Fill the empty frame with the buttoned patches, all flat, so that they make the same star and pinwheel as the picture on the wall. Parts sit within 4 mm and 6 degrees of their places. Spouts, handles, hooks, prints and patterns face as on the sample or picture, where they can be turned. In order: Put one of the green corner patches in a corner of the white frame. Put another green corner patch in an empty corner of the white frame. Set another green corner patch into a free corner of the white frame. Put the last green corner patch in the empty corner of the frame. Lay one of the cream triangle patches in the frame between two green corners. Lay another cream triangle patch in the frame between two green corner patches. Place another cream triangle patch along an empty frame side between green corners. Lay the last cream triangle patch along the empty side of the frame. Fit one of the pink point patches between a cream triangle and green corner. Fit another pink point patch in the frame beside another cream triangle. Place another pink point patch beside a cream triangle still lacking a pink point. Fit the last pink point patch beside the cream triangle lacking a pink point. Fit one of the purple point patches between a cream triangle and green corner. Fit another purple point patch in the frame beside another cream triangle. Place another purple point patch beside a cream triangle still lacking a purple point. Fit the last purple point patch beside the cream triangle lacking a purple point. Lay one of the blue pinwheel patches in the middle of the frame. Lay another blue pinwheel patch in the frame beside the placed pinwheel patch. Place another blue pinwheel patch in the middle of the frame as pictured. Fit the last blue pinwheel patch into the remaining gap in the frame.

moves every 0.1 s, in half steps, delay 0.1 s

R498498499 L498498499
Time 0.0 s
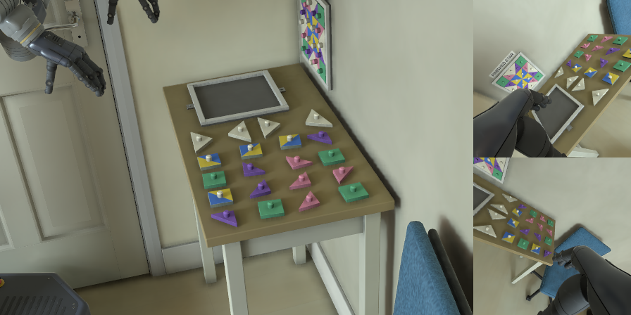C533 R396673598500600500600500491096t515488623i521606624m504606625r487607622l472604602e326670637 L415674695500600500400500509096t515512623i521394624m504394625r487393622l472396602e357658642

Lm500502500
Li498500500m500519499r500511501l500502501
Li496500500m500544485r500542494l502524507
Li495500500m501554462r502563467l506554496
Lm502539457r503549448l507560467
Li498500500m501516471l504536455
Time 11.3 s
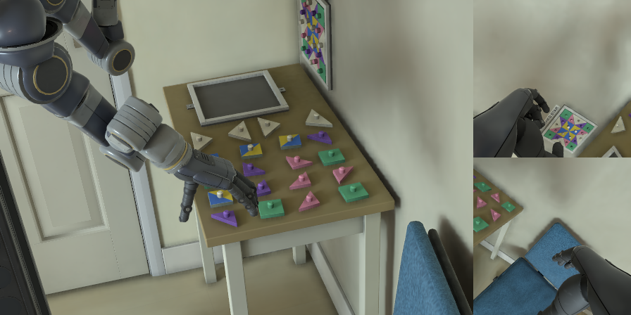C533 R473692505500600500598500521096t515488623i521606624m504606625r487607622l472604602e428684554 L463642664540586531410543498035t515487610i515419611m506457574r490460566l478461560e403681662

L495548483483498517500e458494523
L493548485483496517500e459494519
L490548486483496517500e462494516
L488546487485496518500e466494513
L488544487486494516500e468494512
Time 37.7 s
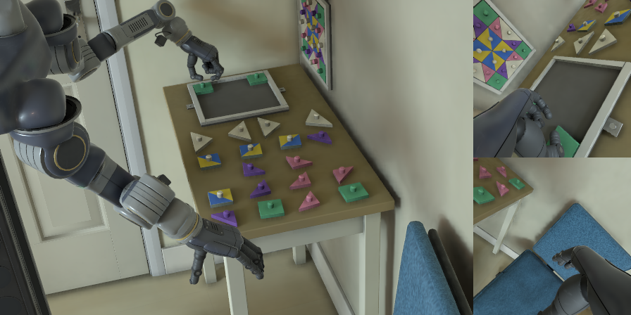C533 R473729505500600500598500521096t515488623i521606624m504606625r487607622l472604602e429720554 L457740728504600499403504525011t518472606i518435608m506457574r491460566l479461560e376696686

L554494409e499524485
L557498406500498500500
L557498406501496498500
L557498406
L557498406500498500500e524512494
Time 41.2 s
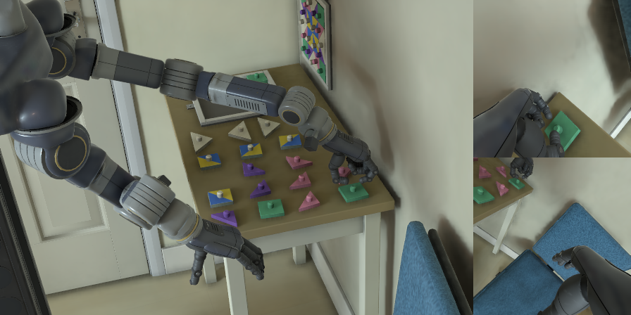C533 R473729505500600500598500521096t515488623i521606624m504606625r487607622l472604602e429720554 L545745591505600499400505509011t518472606i518434608m506457574r491460566l479461560e448690634

L497524501
L497520501t500495500i501505500
L498510499
L498502499i500505500
Lt499500500i500502500
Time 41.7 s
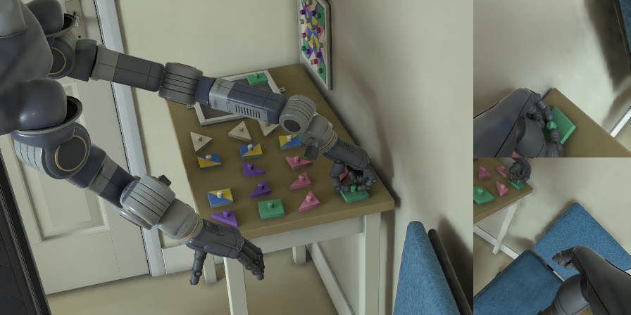C533 R473729505500600500598500521096t515488623i521606624m504606625r487607622l472604602e429720554 L545750591504600499400505509005t518468606i519439608m506457574r491460566l479461560e448692632

Lt500502499i500501499m500500499r500500499l500500499
Lm500500498r499500498l500500498
Lt500499499i500502499m500500497r500500497l500500497
Lt500498500
Lm500500498r500499498
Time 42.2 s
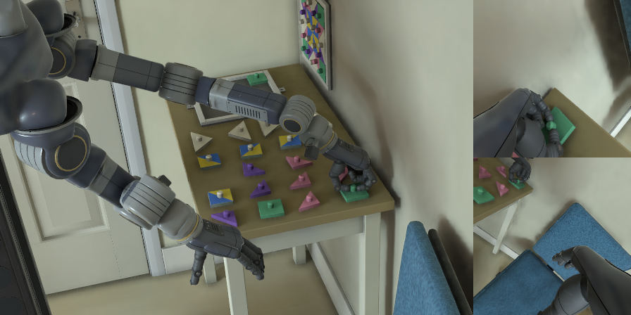C533 R473729505500600500598500521096t515488623i521606624m504606625r487607622l472604602e429720554 L545750591505600499400505509005t517468606i518441607m507457571r490460563l478461557e448692632

hold
Li500502500
hold
Lt500499500
L495498502
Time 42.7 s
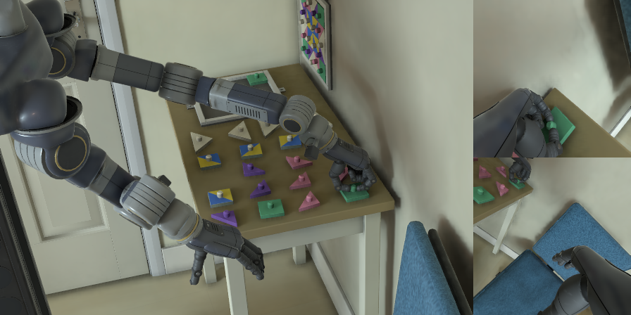C533 R473729505500600500598500521096t515488623i521606624m504606625r487607622l472604602e429720554 L545750591505600499400505509004t517467606i518441608m507457570r490459562l478461557e448692632

hold
hold
L497500501
hold
L497498501
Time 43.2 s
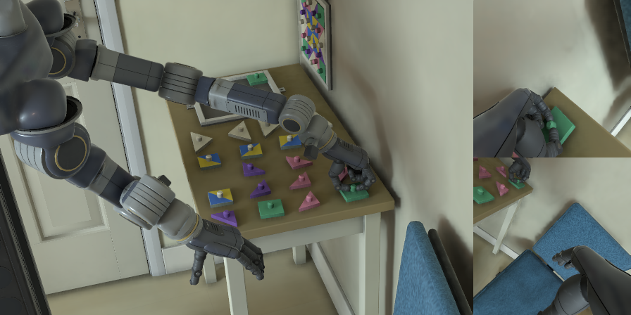C533 R473729505500600500598500521096t515488623i521606624m504606625r487607622l472604602e429720554 L545750591505600499400505509003t518467606i518441608m507457570r490459562l478461557e448692633

L497492501
L497482503
L494466511
L488454521
L479454548
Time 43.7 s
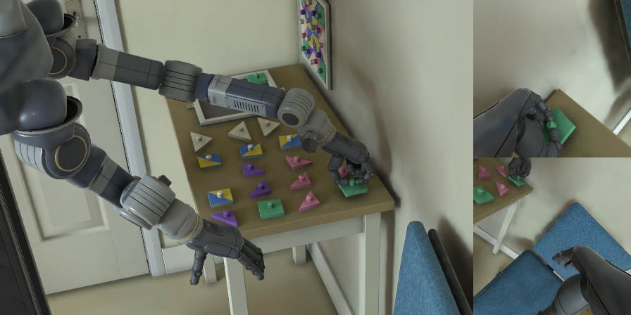C533 R473729505500600500598500521096t515488623i521606624m504606625r487607622l472604602e429720554 L544745593505600499400505509003t518467606i518441608m507457570r490459562l478461557e448692635

L470462572
L464478589e467510575
L462492593
L460500594
L460500594
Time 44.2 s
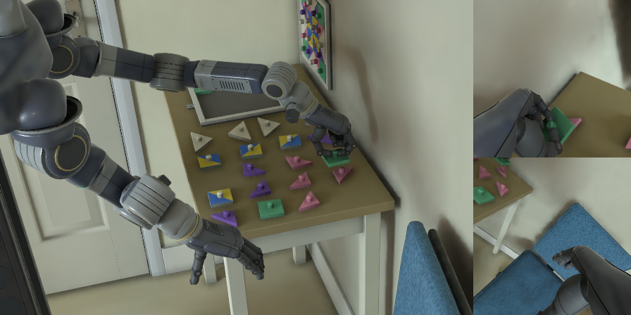C533 R473729505500600500598500521096t515488623i521606624m504606625r487607622l472604602e429720554 L536739614505600499400505509003t518467606i518441608m507457570r490459562l478461557e439694653

L462498595502502501500e451512555
L462498595e452506551
L462500595e450508544
L462500593e450508537
L462498593499502502500e454506534
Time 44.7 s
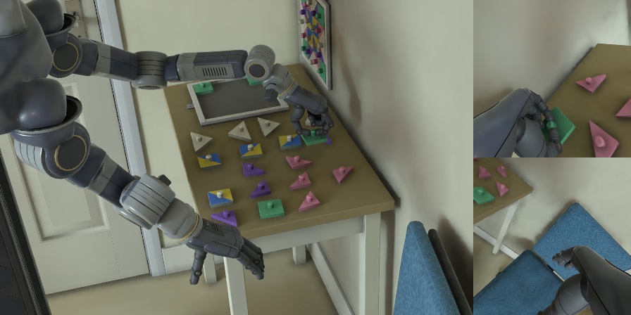C533 R473729505500600500598500521096t515488623i521606624m504606625r487607622l472604602e429720554 L526739640505600500401505510003t518467606i518441608m507457570r490459562l478461557e425699668

L461498592e455506531
L462498595e456504527
L462498595500500500500e457500525
L462500593e460498522
L462498593e465498519
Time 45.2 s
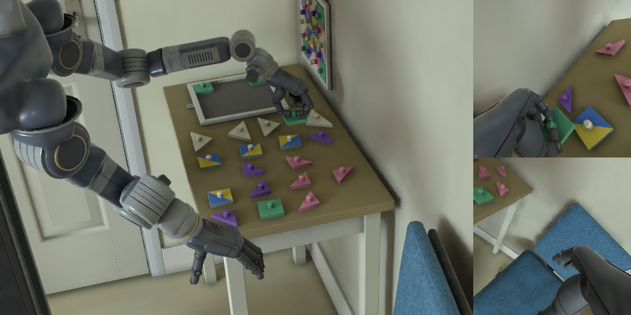C533 R473729505500600500598500521096t515488623i521606624m504606625r487607622l472604602e429720554 L515739667504600499401504510003t518467606i518441608m507457570r490459562l478461557e412700676

L462498593e470496517
L462498593500502500500e473492516
L462500593e478490513
L463502591e483490513
L465510579
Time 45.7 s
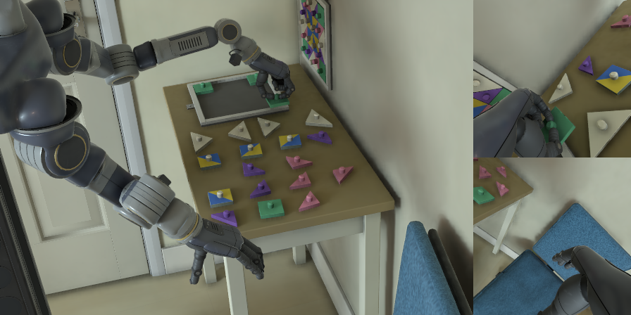C533 R473729505500600500598500521096t515488623i521606624m504606625r487607622l472604602e428720554 L505739693504600499401505511003t518467606i518441608m507457570r490459562l478461557e403699681

L473516565
L484520539
L492516516
L497508503
L498500499
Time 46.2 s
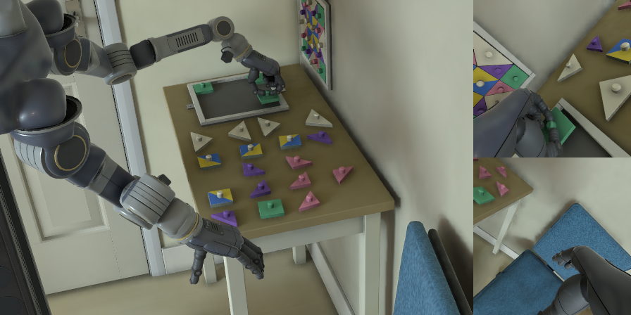C533 R473729505500600500598500521096t515488623i521606624m504606625r487607622l472604602e429720554 L500744705504600499401504511003t518467606i518441608m507457570r490459562l478461557e401699682

hold
hold
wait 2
L499498496
hold
hold
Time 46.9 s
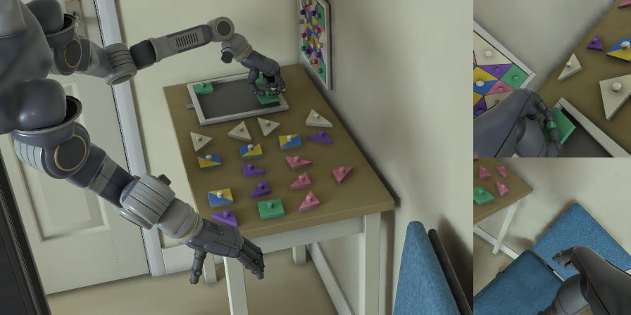C533 R473729505500600500598500521096t515488623i521606624m504606625r487607622l472604602e429720554 L500744705504600499401504511003t518467606i518441608m507457570r490459562l478461557e401699682

hold
L499506496500502500500
L502516494500504500500
L502518494
L499514496
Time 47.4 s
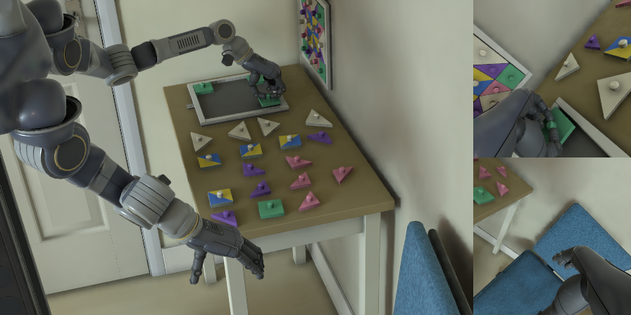C533 R473729505500600500598500521096t515488623i521606624m504606625r487607622l472604602e429720554 L501746704504600499401504513003t518467606i518441608m507457570r490459562l478461557e402699681

L499508496
L504504495
L504502495
L501502496
L499498497i500501500
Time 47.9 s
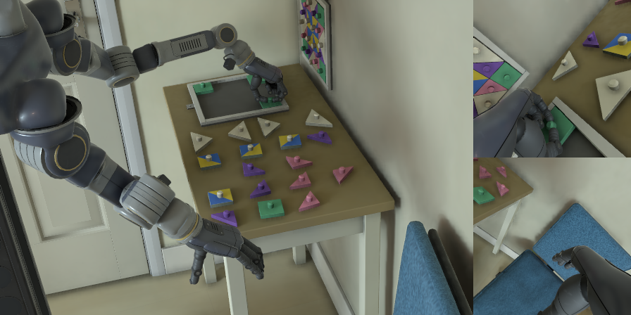C533 R473729505500600500598500521096t515488623i521606624m504606625r487607622l472604602e429720554 L502749704504600499401504513003t518467606i518441608m507457570r490459562l478461557e403700680

L499496497t500501500i500499500
Lt500503500i500498500
Lt500504501i500496499
Lt500503500
Lt500501500i499497500m500500502r500500502l500500501
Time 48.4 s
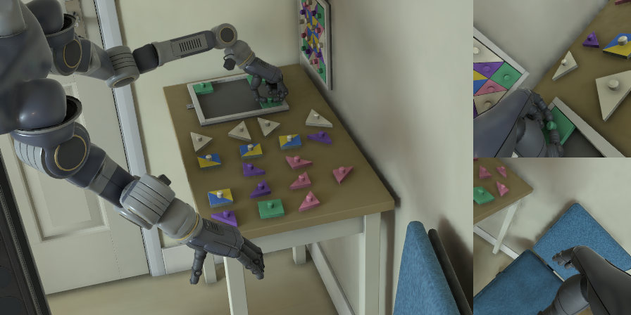C533 R473729505500600500598500521096t515488623i521606624m504606625r487607622l472604602e429720554 L502749704504600499401504513008t518470607i518438608m507457570r490459562l478461557e403700680

L499494497t500501499i499497500l500500502
L499486496t500501500m500500503r500500502
L497474490r500500502
L495462477m500500502l501500501
L497456456500502500500e487492508
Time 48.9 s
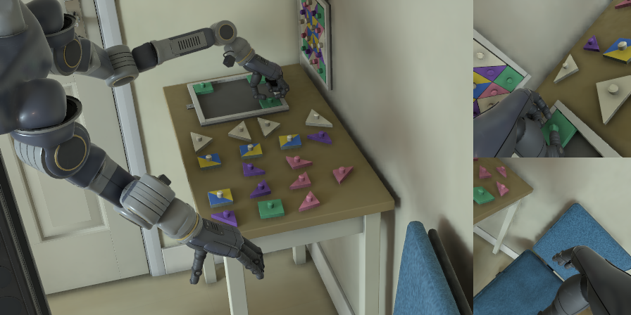C533 R473729505500600500598500521096t515488623i521606624m504606625r487607622l472604602e429720554 L502745702504600499401504513011t518472606i517434608m507457573r490459565l478461559e402700681

L495464430500504500500r500501501e483502505
L495480407500506500500e484514496
L495492396500506500500
L494496392500506500500
L493498389500506500500
